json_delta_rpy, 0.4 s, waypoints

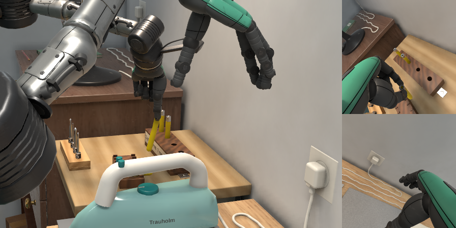R 596 -156 1141, 0 0 -100, 100 0 0, 96, tips 15 -12 123, 21 106 124, 4 106 125, -13 107 122, -28 104 102. L 604 288 949, 6 -4 -100, -21 -98 3, 2, tips 15 -34 124, 16 -57 125, 6 -44 69, -10 -41 61, -22 -40 55. Base. Camera 369 -830 1311, 22 93 -30, 97 -22 4

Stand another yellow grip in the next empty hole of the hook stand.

{"right": {"position": {"x": -0.3, "y": -0.1, "z": 0.3}, "thumb": {"thumb_x": -0.1, "thumb_y": 0.0, "thumb_z": 0.0}}, "left": {"position": {"x": 25.4, "y": 26.7, "z": 4.2}, "rotation": {"roll": -1.2, "pitch": -11.7, "yaw": -12.9}, "grip": 0.00, "thumb": {"thumb_x": 0.2, "thumb_y": -5.1, "thumb_z": -1.3}, "index": {"index_x": 0.7, "index_y": 5.0, "index_z": -1.6}, "middle": {"middle_x": -0.1, "middle_y": 0.2, "middle_z": 0.2}, "ring": {"ring_x": -0.3, "ring_y": -1.1, "ring_z": -0.9}, "little": {"little_x": 0.4, "little_y": 0.2, "little_z": 0.3}}, "base": {"forward": -0.4, "left": 0.3, "turn_left": 0.0}}
